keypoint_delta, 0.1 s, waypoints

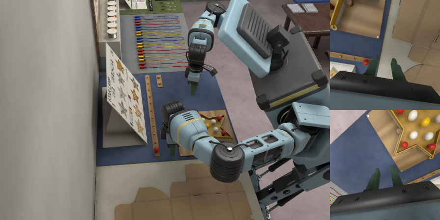R 149 1109 1369, -1 100 -1, -23 -1 -97, 29. L 44 1138 1027, 1 100 0, 9 0 -100, 35. Base. Camera 1222, 1 67 74, 100 -1 0

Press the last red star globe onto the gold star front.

R512494575503500499502500500 L446516562502501501493501499 B500499500
